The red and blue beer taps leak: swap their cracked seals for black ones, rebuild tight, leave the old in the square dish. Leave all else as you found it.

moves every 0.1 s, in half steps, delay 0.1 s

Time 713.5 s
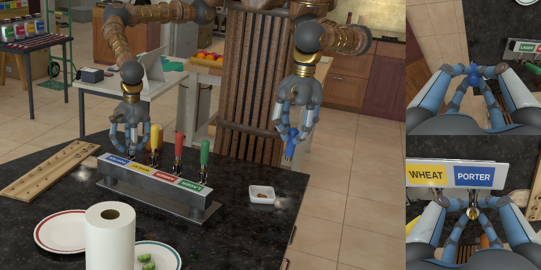C524 R445682629500600500460500592038t500471679i529500679m500528679r471500679e415582726 L570625549500600500406500466022t500521678i520500679m500479678r478500678e629569635

R501498502500408500500 Lt498489494
R499498503500408500500 Lt498489494
R499498503500410500500 Lt498489494
R499498503500410500500 Lt498489494
R499498504500410500500 Lt498489494
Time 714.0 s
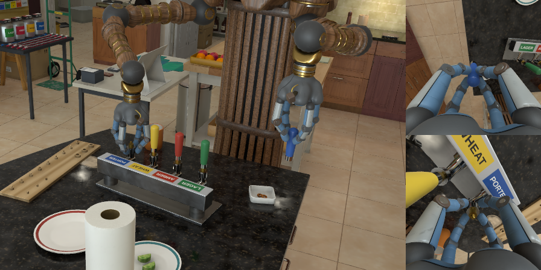C524 R445682629500600500404500528038t500471679i529500679m500528679r471500679e415583726 L570625549500600500406500466022t500521678i520500679m500479678r478500678e629569635

R501498504499408498500 Lt498489494
R501498502499408498500 Lt498489494
R501498502500410500500 Lt498489494
R499500504500410500500 Lt498489494
R501500504500412500500 Lt498489494
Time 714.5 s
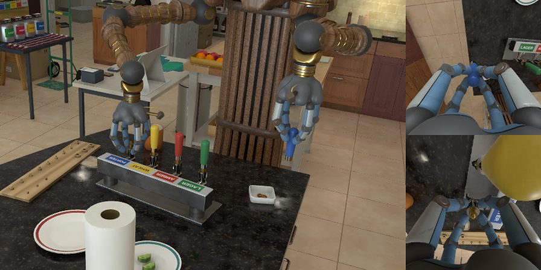C524 R445682629500600500417500444038t500471679i529500679m500528679r471500679e414584727 L570625549500600500406500466022t500521678i520500679m500479678r478500678e629569635

R501498502500440500500 Lt498489494
Lt498489494
R499498504500496500500 Lt498489494
Lt498489494
Lt498489494
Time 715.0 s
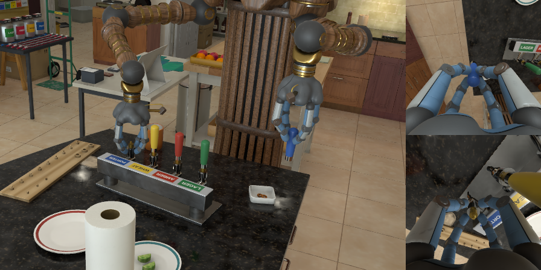C524 R445682629500600500442500418038t500471679i529500679m500528679r471500679e414584727 L570625549500600500406500466022t500521678i520500679m500479678r478500678e629569635

Rt500503500i499500500m500499500r502500500 Lt498489494
R501498502500504500500t500506500i495500500m500496500r505500500 Lt498489494
R501498502500506500500r505500500 Lt498489494
R499498503500510500500t500506500i495500500m500495500r506500500 Lt498489494
R499498503500514500500t500501499i495500500m500495500r506500500 Lt498489494
R499498503500526500500i499500500m500495500r503500500 Lt498489494
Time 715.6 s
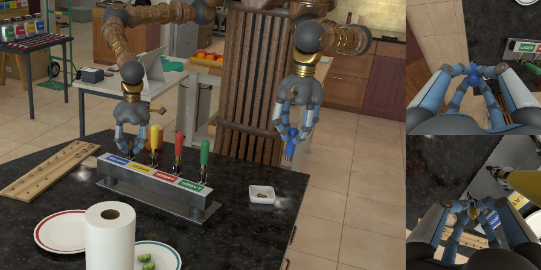C524 R445682629500600500438500421029t500476680i525500679m500525679r476500679e414584727 L570625549500600500406500466022t500521678i520500679m500479678r478500678e629569635

R499500503500542500500t500508496i491500495m500493496r508500495 Lt498489494
R499500503500564500500t500515493i482501490m500484491r518500490 Lt498489494r518499490
R501500504500584500500t500521489i473501484m499476485r526500484 Lt498489494
R499498503498592501500m500476485r526499484e506508492 Lt498489494
R499498503498594501500i475500485 Lt498489494i485501492m500517491
